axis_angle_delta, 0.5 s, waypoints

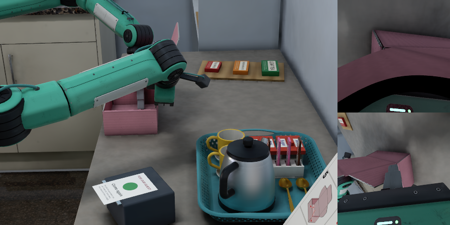R 735 -114 930, -6 70 -71, -6 -71 -70, 0. L 658 105 815, 1 -34 -94, 2 -94 34, 0. Base. Camera 774 -1409 1460, -2 91 -41, 100 1 -3

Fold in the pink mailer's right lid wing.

right position: -5.1 4.7 1.8; rotation: -0.46 -0.89 -0.01 14.3
left position: 0.1 0.0 -1.4; rotation: 1.00 -0.07 0.05 0.5
base: 0.0 0.0 0.1
